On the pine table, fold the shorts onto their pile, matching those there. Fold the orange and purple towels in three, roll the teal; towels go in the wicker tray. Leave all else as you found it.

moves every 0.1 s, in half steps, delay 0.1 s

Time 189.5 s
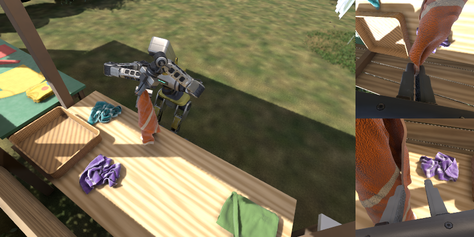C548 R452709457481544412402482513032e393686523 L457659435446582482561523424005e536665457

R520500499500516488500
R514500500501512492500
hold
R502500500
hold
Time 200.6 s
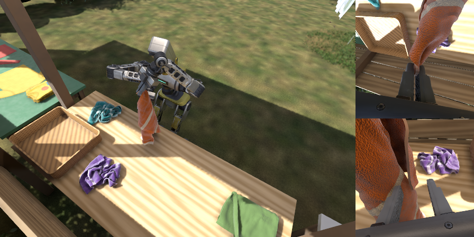C548 R454712454476546415403489522040e397687519 L457659436446582482561523424005e537665457

hold
hold
hold
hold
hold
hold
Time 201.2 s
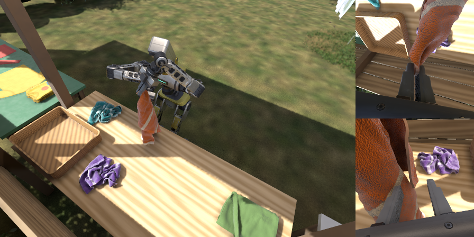C548 R454712454476546415403489521040e397687519 L457659436446582482561523424005e537665457

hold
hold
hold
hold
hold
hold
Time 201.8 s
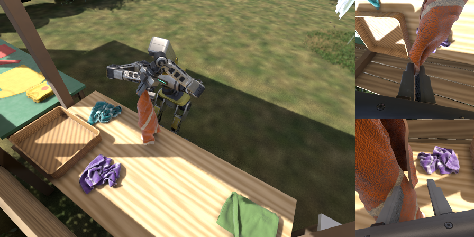C548 R454712454476546415403489521040e397687519 L457659436446582482561523424005e537665457

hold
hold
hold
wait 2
R497502496
R497504492
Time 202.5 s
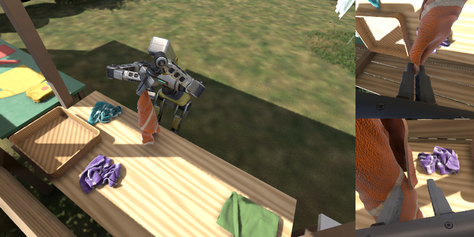C548 R454712454476546415403489521040e397687519 L457659436446582482561523424005e537665457

R496508486
R496512482
R495514478
R495514476e500504498
R495512478
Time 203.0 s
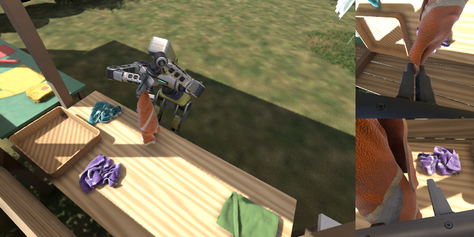C548 R453714450476546415403489522040e397689518 L457659436446582482561523424005e537665457

R495510480
R496510484
R496508488
hold
hold
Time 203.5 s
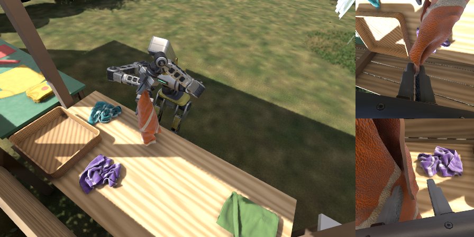C548 R451717445476546415403489521040e397691518 L457659436446582482561523424005e537665457

hold
hold
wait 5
R501502496500500500495
R501504492
R501504494
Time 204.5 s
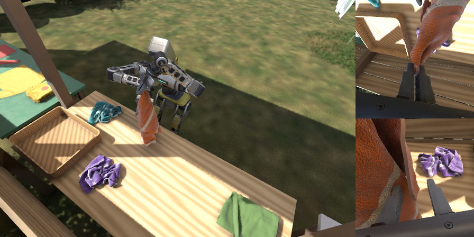C548 R451717444476546415403489521035e397691517 L457659436446582482561523424005e537665457

R501502496500500500495
hold
R500500500500500500495
R500500500
R500500500500500500495
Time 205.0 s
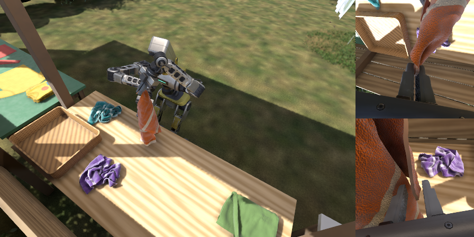C548 R452718444476546415403489521025e398691517 L457659436446582482561523424005e537665457

hold
R500500500500500500496
hold
R500500500500500500495
hold
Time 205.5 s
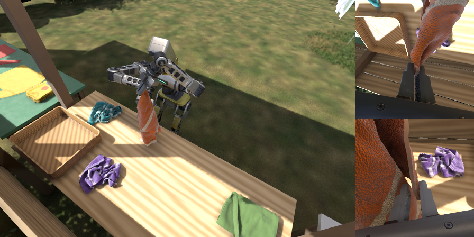C548 R452718444476546415403489521011e398691517 L457659436446582482561523424005e537665457

R500500500500500500497
hold
R500500500500500500503
hold
R500500500500500500497
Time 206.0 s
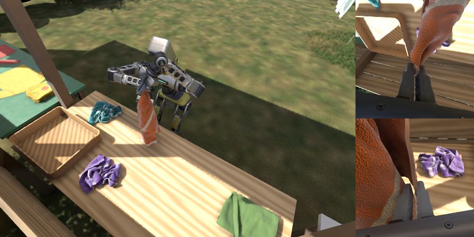C548 R452718444476546415403489521008e398691517 L457659436446582482561523424005e537665457

hold
R500500500500500500497
hold
hold
R500500500500500500505
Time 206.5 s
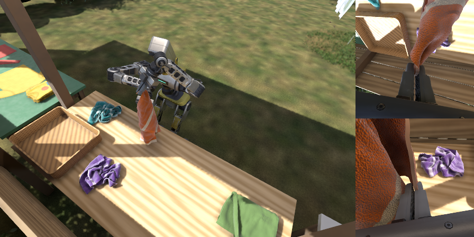C548 R452718444476546415403489521003e398691517 L457659436446582482561523424005e537665457

hold
hold
hold
hold
hold
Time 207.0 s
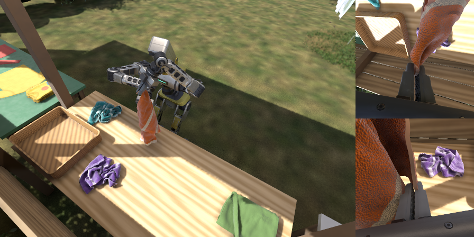C548 R452718444476546415403489521003e398691517 L457659436446582482561523424005e537665457

hold
hold
hold
hold
hold
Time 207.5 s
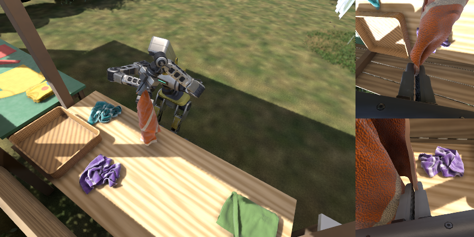C548 R452718444476546415403489521003e398691517 L457659436446582482561523424005e537665457

hold
hold
hold
hold
hold
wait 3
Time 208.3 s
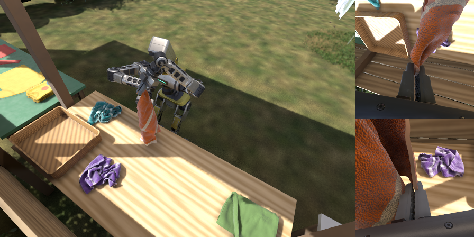C548 R452718444476546415403489521003e398691517 L457659436446582482561523424005e537665457

hold
hold
R498500500502500500500 L502500500498504498500
R496498501504498501500 L502498500494510497500
R492496503505498503500 L502498500489516495500
R490494503505498503500 L502498500487520494500
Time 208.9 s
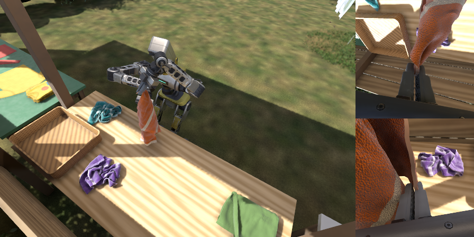C548 R451718444476548415403488520003e397691518 L457659435446582482557520421005e536665457

R489494506506496503500 L504500499485522492500
R487494506509496505500 L504500499483524490500
R485492506509496505500 L504498499483524490500
R487490506507496505500 L504498497483524490500
R487490506507496505500 L506498499483526490500
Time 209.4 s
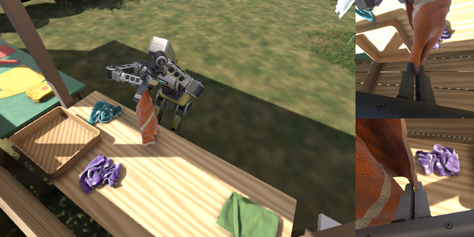C548 R448716445477552418403483517003e394689521 L458659435448583480540503409005e535665458

R487488506509496505500 L506498499483526490500
R485488506509496505500 L504498499483524490500
R485488506509496505500 L504498499483524490500
R485488506507496505500 L504498499483524490500e503494506
R487486506507496505500 L506498499483526490500
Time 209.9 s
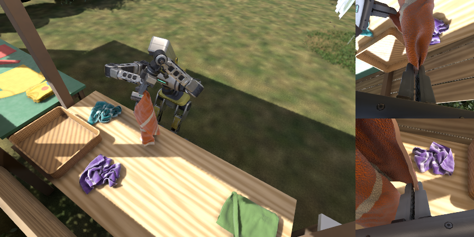C548 R444713447477557421403478512003e392686524 L459658435451585478518485403005e535664458

R487486508509496505500 L506498499483526490500
R485486508509496505500 L504498499483524490500
R485486508509496505500 L504498499483524490500
R485484508509496505500 L504498501483526490500
R485484508509494507500 L506498501483526490500
